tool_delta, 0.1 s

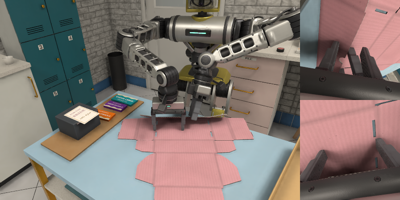R 39 519 679, 0 100 -2, -100 0 6, 95. L 134 484 699, -28 91 -32, 3 -32 -95, 42. Base. Camera 534, -3 50 86, 100 6 0

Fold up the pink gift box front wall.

R499500515500499499501 L502500506499501500499 B500500500
